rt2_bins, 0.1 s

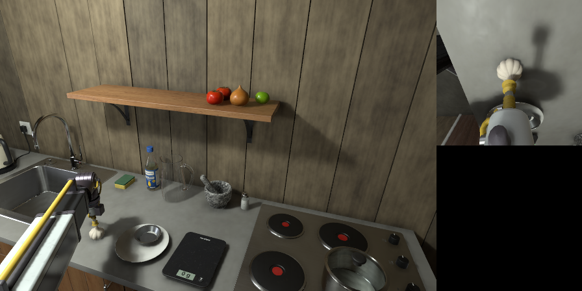R 207 584 55, 0 0 -100, 52 86 0, 40. Camera 265 -372 761, 41 82 -40, 90 -44 2

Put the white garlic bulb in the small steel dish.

0 128 128 124 128 128 128 255
